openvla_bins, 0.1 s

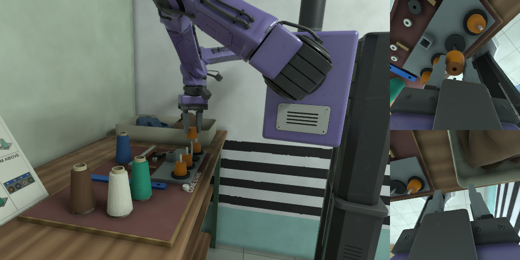R 16 -100 1083, -3 97 23, 21 -22 95, 50. L -10 -2 876, -3 97 23, 95 -5 30, 35. Base. Camera 341, 3 -97 -23

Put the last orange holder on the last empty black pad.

128 128 128 128 128 128 136 128 132 129 128 128 128 72 128 128 128
